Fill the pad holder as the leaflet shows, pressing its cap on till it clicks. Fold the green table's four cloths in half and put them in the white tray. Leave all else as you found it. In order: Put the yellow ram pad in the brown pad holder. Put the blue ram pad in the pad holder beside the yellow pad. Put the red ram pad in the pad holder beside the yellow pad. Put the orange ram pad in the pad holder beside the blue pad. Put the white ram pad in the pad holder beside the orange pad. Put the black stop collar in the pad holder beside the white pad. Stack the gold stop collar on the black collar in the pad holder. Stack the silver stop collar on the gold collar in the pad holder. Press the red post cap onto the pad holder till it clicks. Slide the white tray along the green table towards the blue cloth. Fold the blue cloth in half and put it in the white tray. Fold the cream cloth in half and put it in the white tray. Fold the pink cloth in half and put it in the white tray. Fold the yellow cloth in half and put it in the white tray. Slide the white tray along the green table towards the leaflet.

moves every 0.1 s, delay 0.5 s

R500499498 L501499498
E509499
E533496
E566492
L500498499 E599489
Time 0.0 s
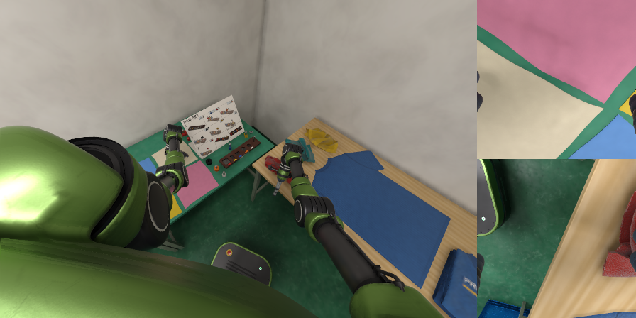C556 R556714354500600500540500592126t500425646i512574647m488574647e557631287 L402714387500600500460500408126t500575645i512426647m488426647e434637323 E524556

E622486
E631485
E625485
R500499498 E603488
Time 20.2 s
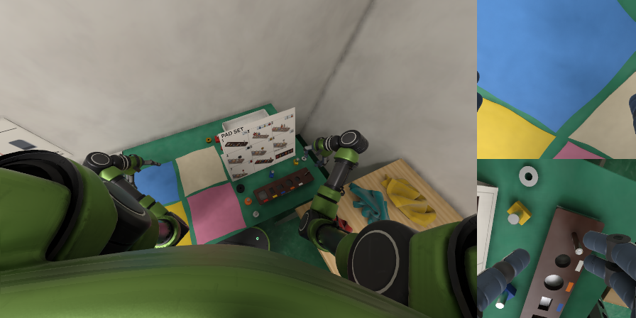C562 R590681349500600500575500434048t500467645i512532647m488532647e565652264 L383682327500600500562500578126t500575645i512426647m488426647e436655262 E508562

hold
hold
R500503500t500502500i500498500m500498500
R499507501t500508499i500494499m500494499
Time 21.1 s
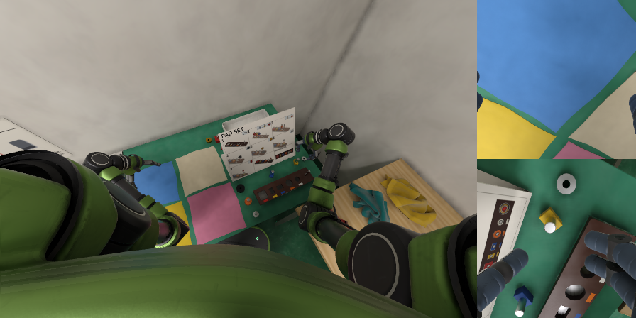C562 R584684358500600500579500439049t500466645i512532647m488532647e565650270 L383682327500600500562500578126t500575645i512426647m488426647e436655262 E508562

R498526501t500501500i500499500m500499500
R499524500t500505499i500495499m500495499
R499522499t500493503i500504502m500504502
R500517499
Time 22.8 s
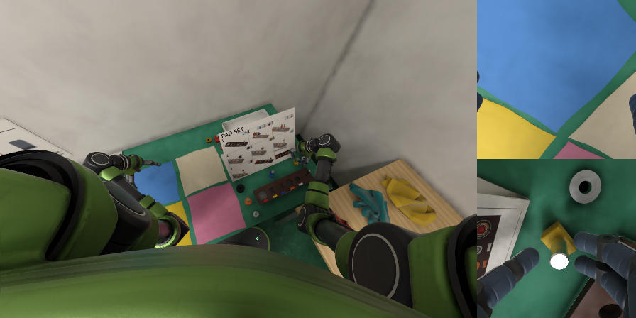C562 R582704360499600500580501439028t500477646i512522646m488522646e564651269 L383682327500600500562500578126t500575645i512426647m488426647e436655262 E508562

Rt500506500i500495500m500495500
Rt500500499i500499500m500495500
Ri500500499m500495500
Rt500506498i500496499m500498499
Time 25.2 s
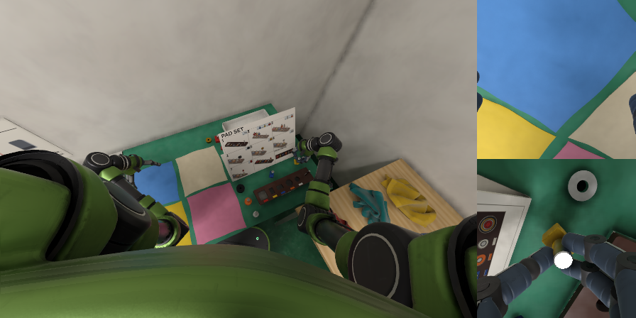C562 R582701360499600500580501439003t500491645i512513647m488509646e564651269 L383682327500600500562500578126t500575645i512426647m488426647e436655262 E508562

R474499471500490500500
R474499471500490500500
R474499471500490500500
R474499471500490500500
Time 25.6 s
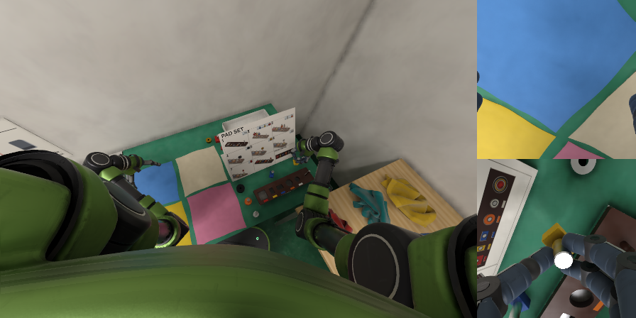C562 R577693355500600500583501444003t500491645i512513647m488509646e562652265 L383682327500600500562500578126t500575645i512426647m488426647e436655262 E508562

R474499470499490500500
R474499470499490500500
R474499470499490501500
R474499471500490501500
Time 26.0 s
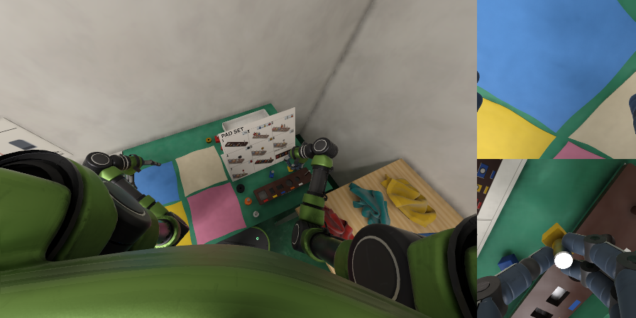C562 R567693343500600500590500456003t500491645i512513647m488509646e558654256 L383682327500600500562500578126t500575645i512426647m488426647e436655262 E508562

R475499471500490500500t500514494i500484493
R474499471500490500500
R475500471500491500500
R477502473500492501500
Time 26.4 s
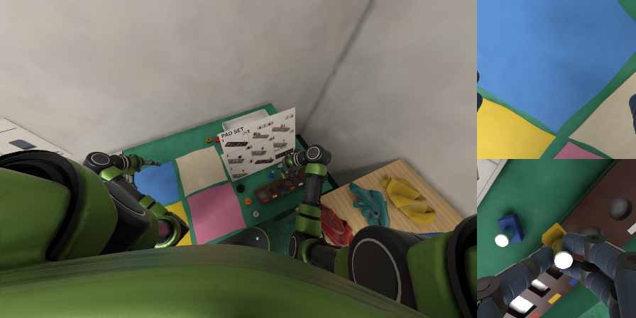C562 R557692333501600500595499467003t500491645i512513647m488509646e554656246 L383682327500600500562500578126t500575645i512426647m488426647e436655262 E508562

R481505477500494501500
R487508485500496500500
R494510492
R498507496
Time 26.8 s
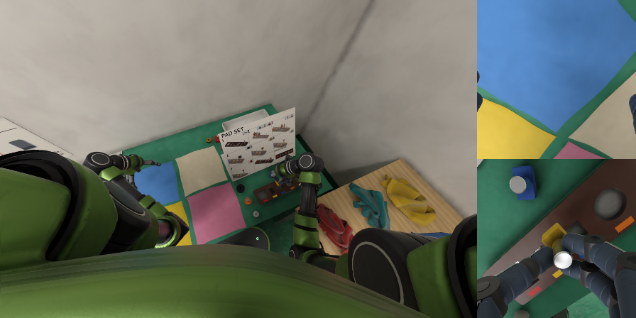C562 R547692323501600500598499480003t500491645i512513647m488509646e552656237 L383682327500600500562500578126t500575645i512426647m488426647e436655262 E508562

R500504498499500501500
hold
hold
hold
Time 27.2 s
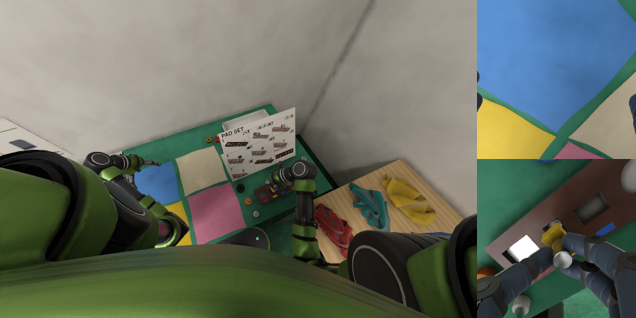C562 R541694316501600500599499487003t500491645i512513647m488509646e552655229 L383682327500600500562500578126t500575645i512426647m488426647e436655262 E508562

R500499499501500500500
R500500499502501499500
R500502498503502498500
R500503498503503497500
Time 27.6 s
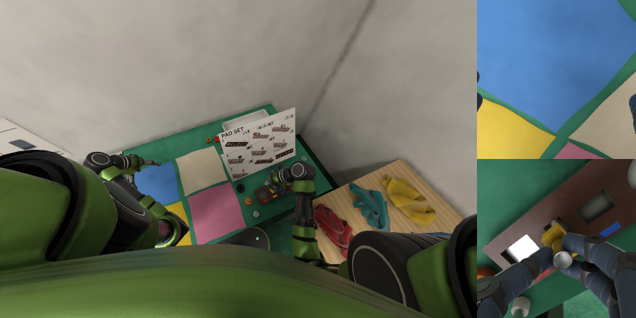C562 R541696315500600499599500487003t500491645i512513647m488509646e552655228 L383682327500600500562500578126t500575645i512426647m488426647e436655262 E508562

R500503498503504497500
R499503498503504497500
R499503498503503498500
R500504499503502498500
R500505499
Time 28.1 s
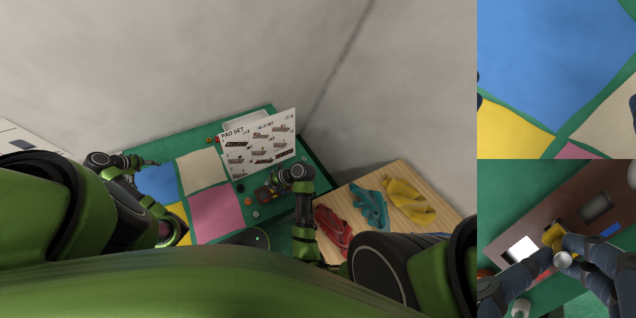C562 R541696315501600501599499486003t500491645i512513647m488509646e552655227 L383682327500600500562500578126t500575645i512426647m488426647e436655262 E508562

R500505499
R500505499
R501505499
R501505499
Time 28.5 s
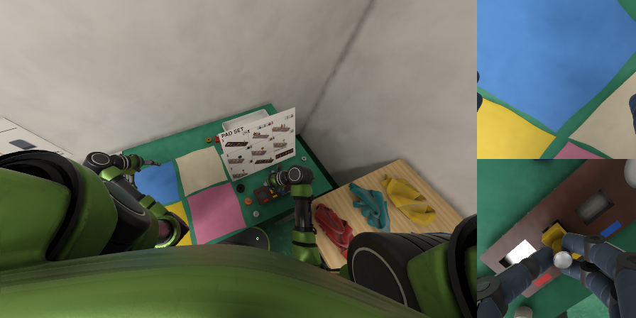C562 R540698315505600504598496482003t500491645i512513647m488509646e552654224 L383682327500600500562500578126t500575645i512426647m488426647e436655262 E508562

R500505499
R500505499
R500505499
R501504499
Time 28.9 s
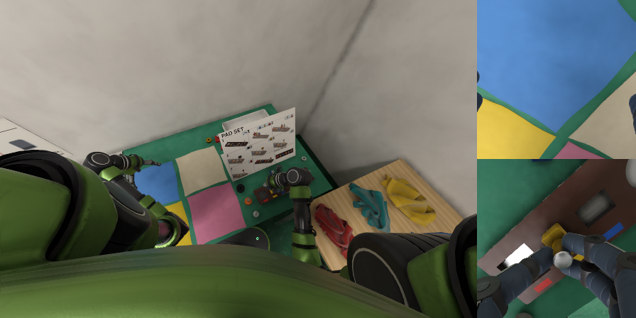C562 R540699315506600506598495480003t500491645i512513647m488509646e553654223 L383682327500600500562500578126t500575645i512426647m488426647e436655262 E508562

R501505499
R500499499
hold
hold
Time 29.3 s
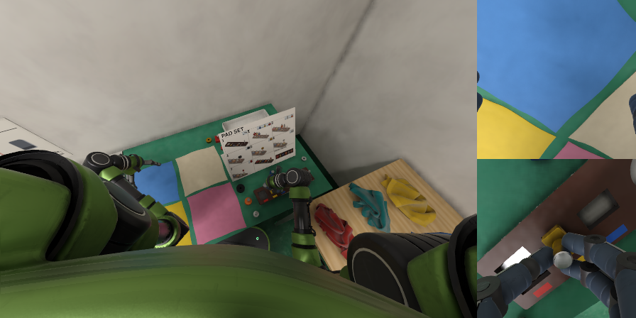C562 R540702315506600506598495480003t500491645i512513647m488509646e553654223 L383682327500600500562500578126t500575645i512426647m488426647e436655262 E508562

hold
hold
hold
R501500499t500508497i500491496m500495498
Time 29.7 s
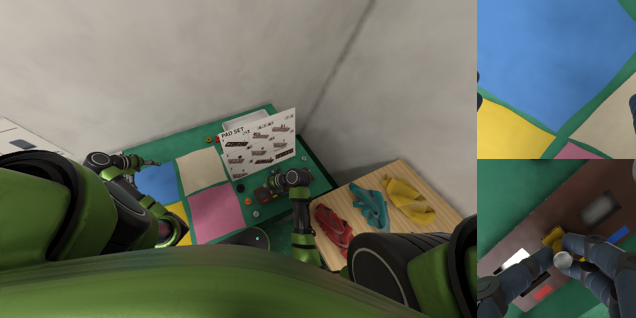C562 R540702315506600506598495480003t500491645i512513647m488509646e553654223 L383682327500600500562500578126t500575645i512426647m488426647e436655262 E508562

Rt500501500i500499500m500499500
Rt500499500i500501500m500501500
Rt500497500i500502500m500503500
Rt500496500i500503500m500504500
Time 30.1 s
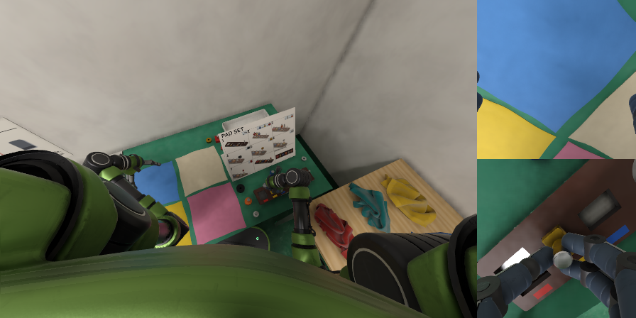C562 R540702315506600506598495480003t500491645i512513647m488509646e553654223 L383682327500600500562500578126t500575645i512426647m488426647e436655262 E508562

Rt500491500i500507500m500508500
Rt500486499i500514499m500516500
Rt500489500i500510500
Ri500504500m500507501
Ri500499500
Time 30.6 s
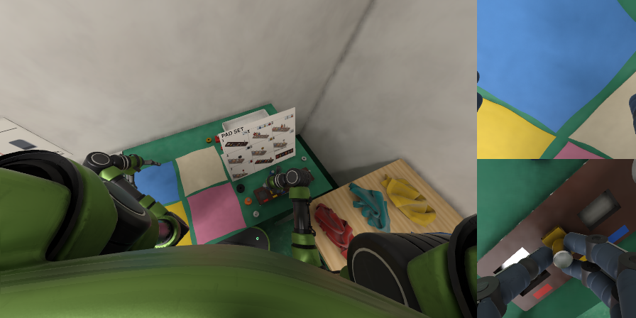C562 R540702315506600506598495480007t500489646i512515647m488511646e553654223 L383682327500600500562500578126t500575645i512426647m488426647e436655262 E508562

hold
Rm500499500
hold
hold
